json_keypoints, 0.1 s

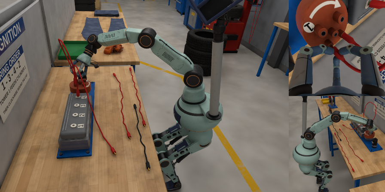R 698 -109 166, 51 49 -71, 58 42 70, 17, tips 0 -17 131, 13 7 132, -15 7 131. Base. Camera 514 1176 834, -17 -82 -54, -98 16 6
{"arm": {"points": [637.5, -168.5, 251.3, 687.9, -117.1, 153.6, 709.0, -101.9, 179.4], "thumb": [0.0, -16.7, 131.3], "index": [13.4, 7.1, 131.5], "middle": [-15.3, 7.4, 131.2]}, "base": [0.0, 0.0, 0.000]}

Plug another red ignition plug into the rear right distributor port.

{"arm": {"points": [637.7, -168.3, 251.2, 692.7, -113.6, 159.0, 704.8, -104.9, 173.9], "thumb": [0.0, -15.7, 131.1], "index": [0.0, 6.1, 122.8], "middle": [-2.9, 4.1, 123.5]}, "base": [-0.2, 0.2, 0.000]}
